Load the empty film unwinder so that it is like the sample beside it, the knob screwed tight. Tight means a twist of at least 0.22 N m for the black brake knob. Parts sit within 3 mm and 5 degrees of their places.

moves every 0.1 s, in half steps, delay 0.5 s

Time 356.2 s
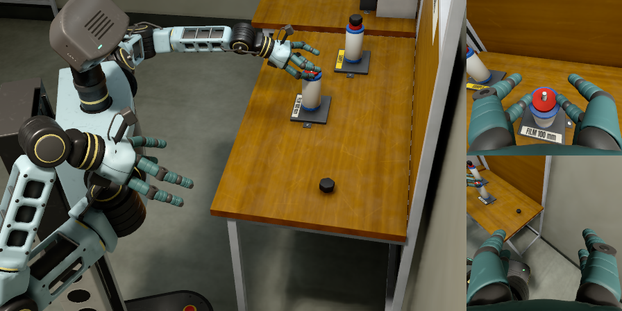C543 R458678430574562528543489410112t519434631i519566631m481566631r481434631e388706381 L540748604590544494493500400074t519546632i519456631m481473631r481527631e415728618

L485494494496494503500m500496500
L467488488491484509500
L451484475484474514500
L440484462480466517500t500498500i500502500m500501500r500499500
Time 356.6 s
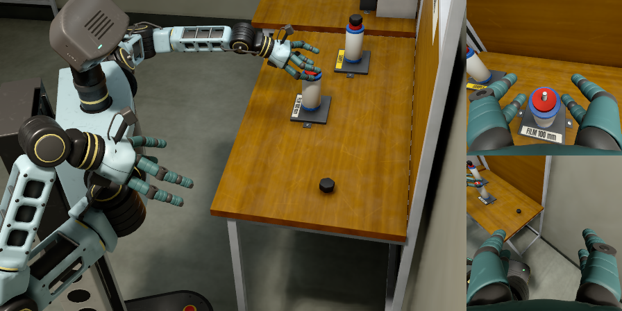C543 R458677430574562528543489410112t519434631i519566631m481566631r481434631e388706381 L540748604590544494493500400081t519548631i519451631m481459632r481539631e415728618

L440486450477462521500t500489500i500512500m500511500r500489500
L444492438477458521500t500489500
L453498429477458523500t500489500i500512500m500510500r500489500
L460504424477458521500i500510500m500511500r500489500
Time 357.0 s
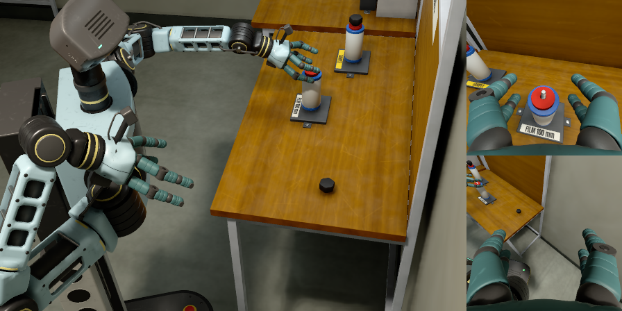C543 R458678430574562528543489410112t519434631i519566631m481566631r481434631e388706381 L539748604589545495496498400081t519548631i519451631m481452631r481548631e414727618

L468508419475458523500t500495500i500505500m500504500r500496500
L475512414475458523500t500495500i500505500m500505500r500495500
L481514411475458523500t500498499m500503499r500497499
L488516408477460523500t500495499i500509499m500509498r500491498
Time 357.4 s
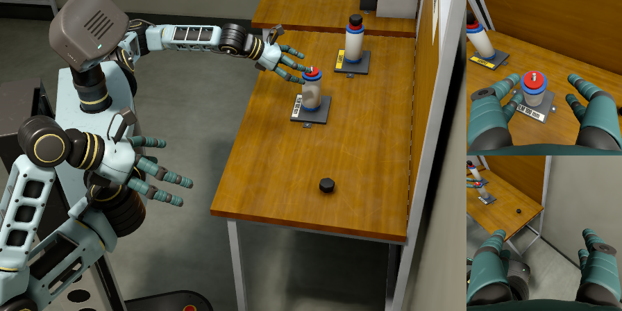C543 R458677430574562528543489410112t519434631i519566631m481566631r481434631e388706381 L530746597584554506515488402066t519541631i519459631m481458632r481542632e412726619

L492520406477460523500t500498500i500502500m500502500r500498500e603532439
L498522407477460523500t500499500e602510445
L502522407477460521500i500497500e600492449
L506524410477460521500t500501500i500498500m500499500r500501500e596482448
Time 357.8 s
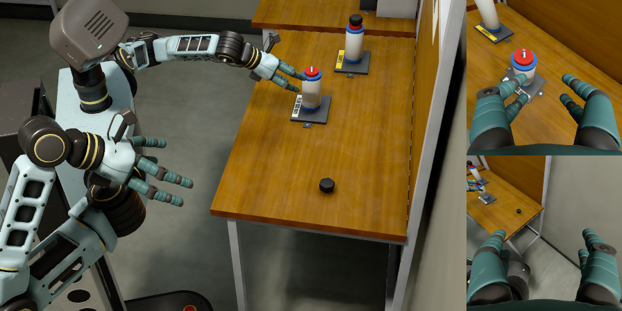C543 R458677430574562528543489410112t519434631i519566631m481566631r481434631e388705381 L524747586574565516539478410051t519533631i519467631m481466632r481534632e420735614

L510526411477460521500e590478447
L512528411475460523500e584474444
L515530413475460523500e578472442
L519530416475460521500e572468441
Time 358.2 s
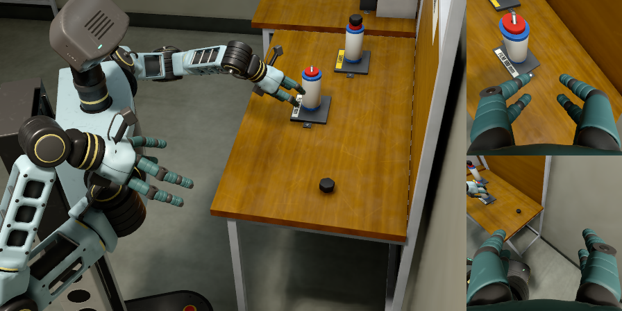C543 R458678430574562528543489410112t519434631i519566631m481566631r481434631e388705381 L522751572562576522560473424043t519530631i519471631m481470631r481530631e436741605

L523532416475460521500e568466440
L527532419475458521500e562464440
L531534419475458521500e559462437
L532534422475460521500e553462434
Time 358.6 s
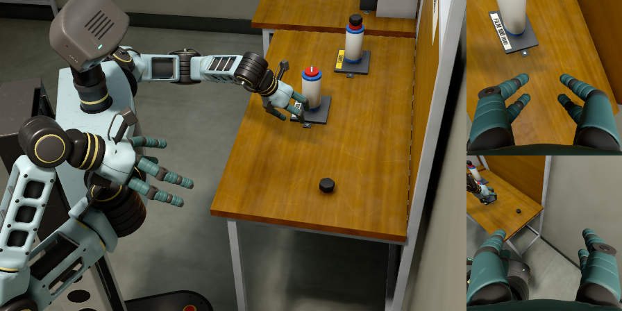C543 R458678430574562528543489410112t519434631i519566631m481566631r481434631e388706381 L523755558547585524578473443045t519531631i519469631m481469631r481531631e450739597

L536536424475460521500e549462432
L540536427475460521500e542472425
L546536429475460521500
L547538434475460519500
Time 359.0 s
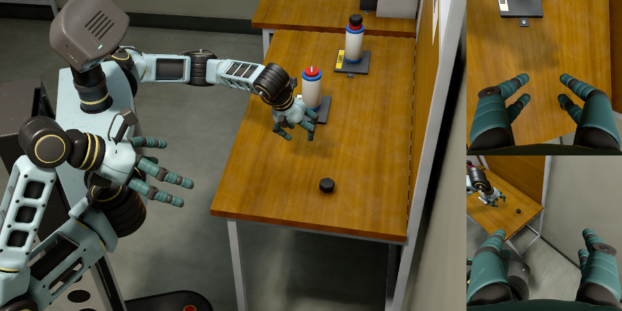C543 R458678430574562528543489410112t519434631i519566631m481566631r481434631e388706381 L527761545531593521591477465045t519531631i519469631m481469631r481531631e461734588

L546536440476462517500
L543532449478466515500
L531524466485476510500
L517514480
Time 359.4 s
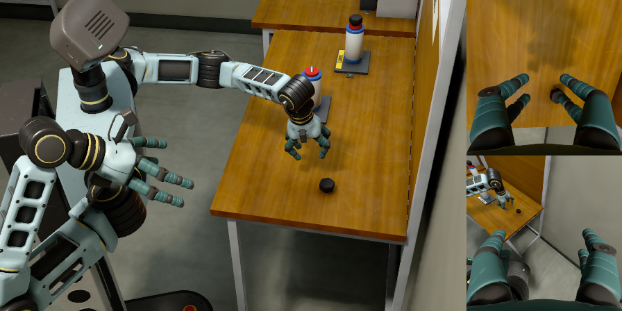C543 R458678430574562528543489410112t519434631i519566631m481566631r481434631e388706381 L532766532516598514598486489045t519531631i519469631m481469631r481531631e470728577

hold
hold
hold
hold
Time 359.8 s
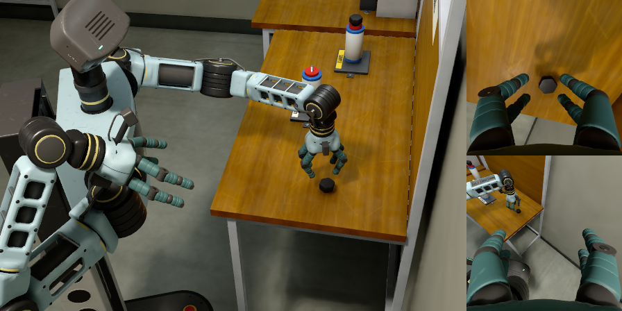C543 R459678430574562528543489410112t519434631i519566631m481566631r481434631e388706381 L539772522503600504599497511045t519531631i519469631m481469631r481531631e474725562

hold
hold
hold
L497498504
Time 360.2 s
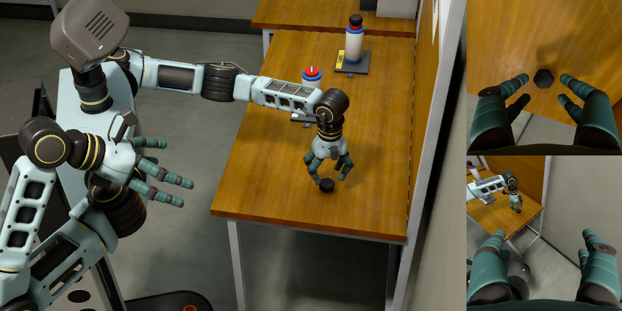C543 R458678430574562528543489410112t519434631i519566631m481566631r481434631e388706381 L542774519500600500599500517045t519531631i519469631m481469631r481531631e475724557

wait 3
L498514502
L496530501
L496544499
L496548499t500494500i500506500m500506500r500494500
L496542499t500488500i500512500m500512500r500488500
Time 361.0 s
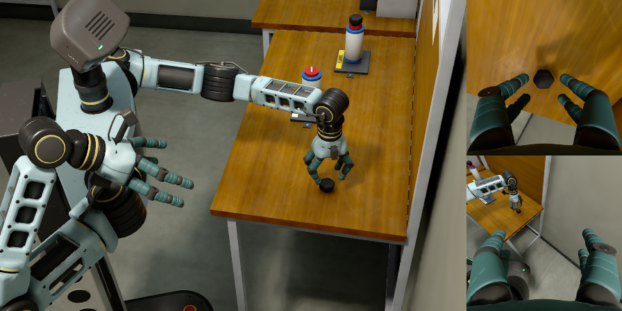C543 R458678430574562528543489410112t519434631i519566631m481566631r481434631e388706381 L542774520500600500599500516045t519531631i519469631m481469631r481531631e475724557

L498532500t500488500i500512500m500512500r500488500
L496520499t500488500i500512500m500512500r500488500
Lt500498499i500504499m500504499r500496499
L498504502t500495498i500509497m500509497r500491497
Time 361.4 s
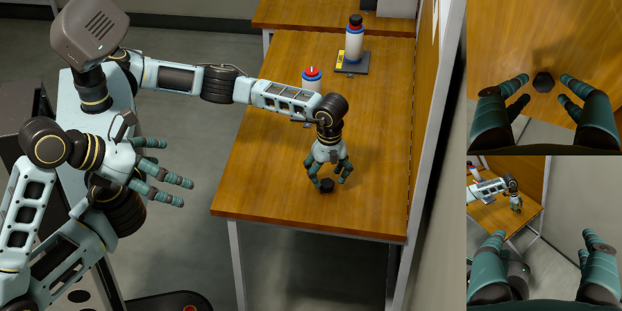C543 R458678430574562528543489410112t519434631i519566631m481566631r481434631e388706381 L542779519500600500599500516045t519531631i519469631m481469631r481531631e475725557

Lt500491496i500516493m500516493r500484493
Lt500488496i500518493m500518493r500482493
hold
L497498504500498500500
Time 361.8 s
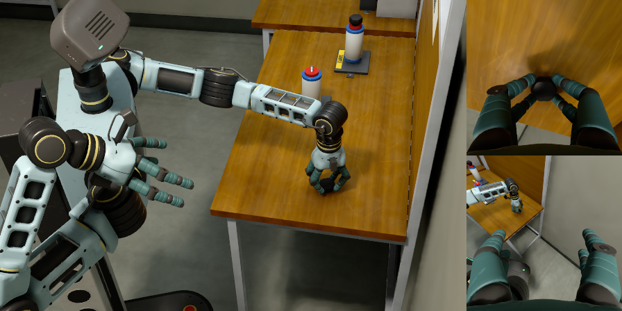C543 R458678430574562528543489410112t519434631i519566631m481566631r481434631e388706381 L541783519500600500599500516021t519518631i519481631m481481631r481519631e474727556

L494488511500488500500
L493476523500474500500
L491464535500462500500
L490458543500452500500
L488454549500448500500
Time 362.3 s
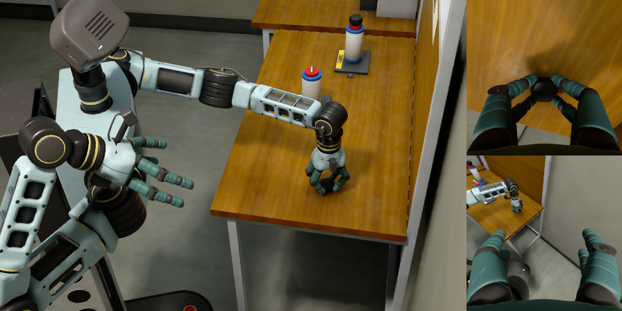C543 R458678430574562528543489410112t519434631i519566631m481566631r481434631e388706381 L541784519500600500599500516017t519517630i519483630m481483630r481517630e474728556

L487454551500446500500
L487456553500446500500
L489458553498446500500
L487460555500446502500
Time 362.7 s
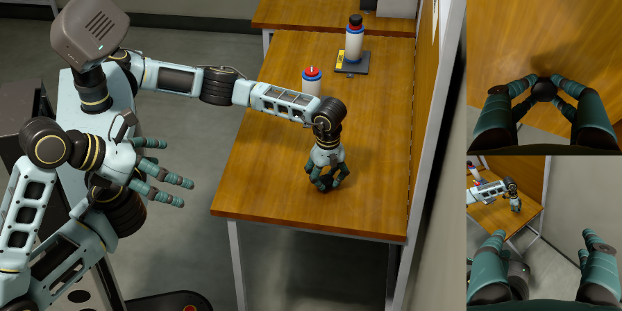C543 R459678430574562528543489410112t519434631i519566631m481566631r481434631e388706381 L541781522500600500596500526017t519516630i519483630m481483630r481517630e474728559

L487460557500446500500
L487462557500446502500e488504533
L487462557500446500500e488502533
L486464559500446500500e489492539
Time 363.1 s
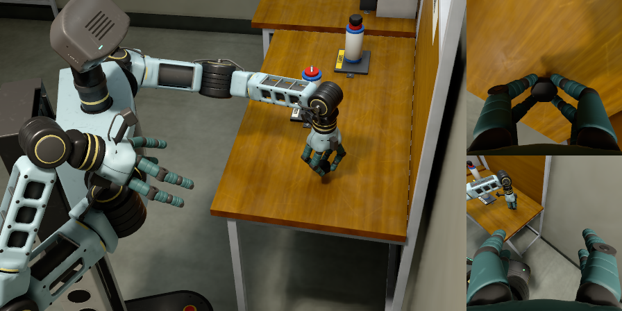C543 R458678430574562528543489410112t519434631i519566631m481566631r481434631e388706381 L539774529501600500585499552017t519516630i519483630m481483630r481517630e473728566

L486466559500446500500e488478549
L486466561500446500500e489468553
L486466561500446500500e487462555
L486468561500446502500e485464551
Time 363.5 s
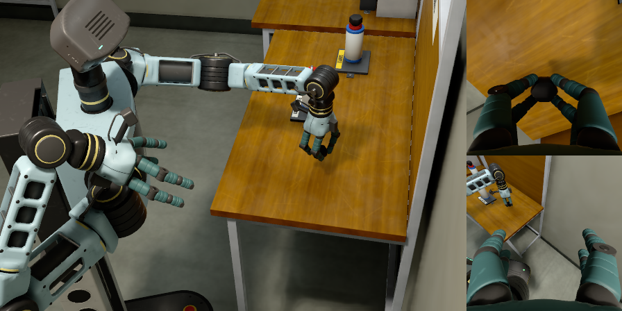C543 R458678430574562528543489410112t519434631i519566631m481566631r481434631e388706381 L538768537500600500566500575017t519516630i519483630m481483630r481517630e471727573

L486468561500446500500e486464549
L486470561500446502500e482472542
L486468561500446500500e482468542
L486468561500446500500e481470540
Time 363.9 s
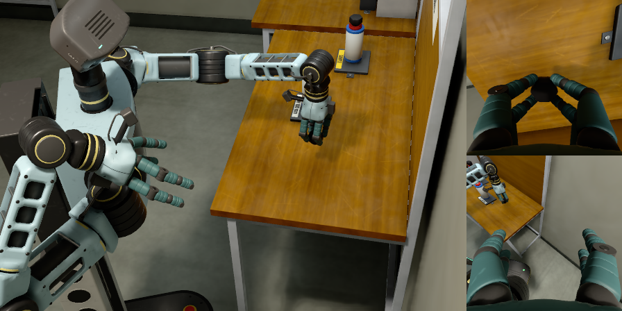C543 R458678430574562528543489410112t519434631i519566631m481566631r481434631e388706381 L536763546501600500542500591017t519516630i519483630m481483630r481517630e469725580

L486470561500446500500
L486470561500446500500
L486470561500446500500e482480530
L486470561500446500500e480474532
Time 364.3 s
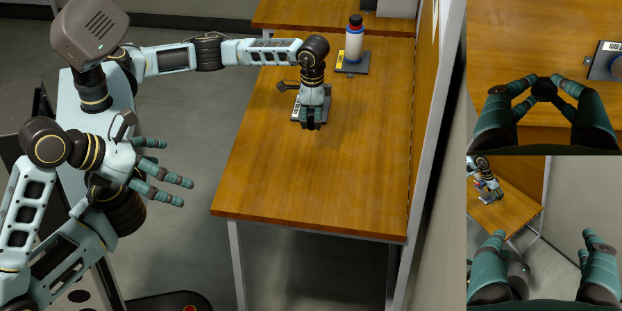C543 R458678430574562528543489410112t519434631i519566631m481566631r481434631e388706381 L534758556500600500514500599017t519516630i519483630m481483630r481517630e467720588

L486470561500446500500e480474530
L486470561500446500500
L486468561500446500500
L486470559500446500500
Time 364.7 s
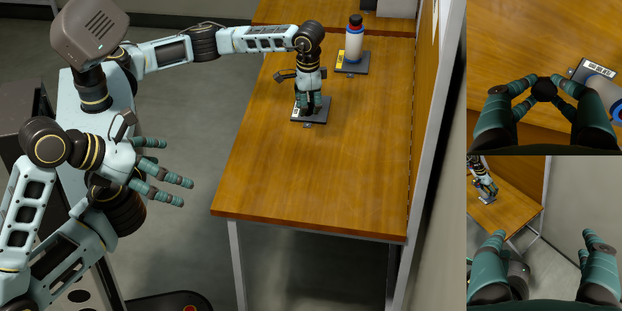C543 R458678430574562528543489410112t519434631i519566631m481566631r481434631e388706381 L532754565500600500485500599017t519516630i519483630m481483630r481517630e464716594

L486468559500446500500
L486468559500444500500
L487468557500446500500
L487470551500450500500
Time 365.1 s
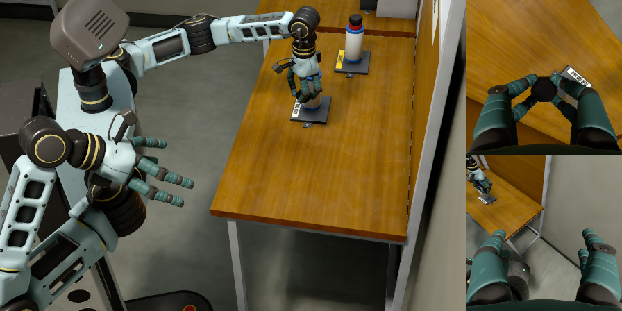C543 R458678430574562528543489410112t519434631i519566631m481566631r481434631e389706381 L531749574500600500457500590017t519516630i519483630m481483630r481517630e460713598

L488474543500458500500
L492482529500472500500
hold
hold
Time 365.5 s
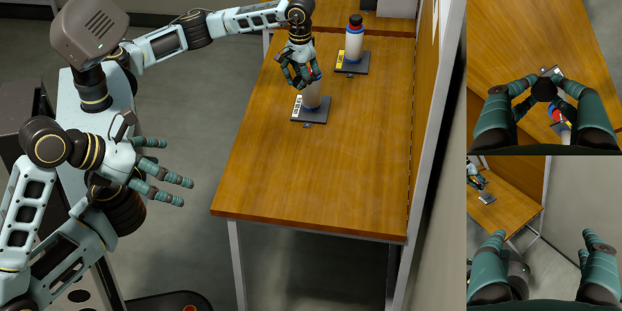C543 R458678430574562528543489410112t519434631i519566631m481566631r481434631e388706381 L529745584500600500433500574017t519516630i519483630m481483630r481517630e458711602

hold
hold
hold
Lt499491497i501516494m501516494r501483493
